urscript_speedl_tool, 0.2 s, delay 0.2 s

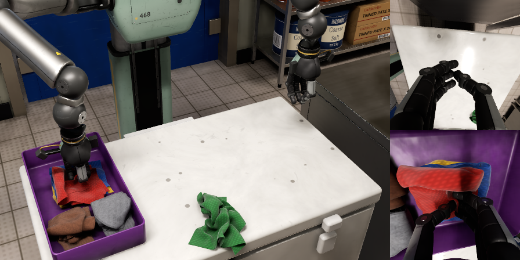R -311 887 970, -6 99 14, -42 -15 89, 0, tips 0 -6 143, 23 5 145, 0 12 146, -23 5 145. L 312 788 1199, 1 100 1, 42 1 -91, 0, tips 0 6 145, 23 -3 146, 0 -9 147, -23 -4 146. Base. Camera 1780, 0 60 80, 100 0 0

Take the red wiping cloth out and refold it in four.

speedl(in_tool([-0.002, 0.005, -0.039, 0.00, 0.00, 0.00]), a=5) # right
rq_move(255) # right
set_thumb([0.000, 0.000, 0.000]) # right
set_index([0.000, 0.000, 0.000]) # right
set_middle([0.000, -0.005, 0.000]) # right
set_ring([0.000, 0.000, 0.000]) # right
speedl(in_tool([0.000, 0.000, 0.000, 0.00, 0.00, 0.00]), a=5) # left
rq_move(255) # left
set_thumb([0.000, 0.000, 0.000]) # left
set_index([0.000, 0.000, 0.000]) # left
set_middle([0.000, 0.000, 0.000]) # left
set_ring([0.000, 0.000, 0.000]) # left
set_base([0.000, 0.000, 0.00])
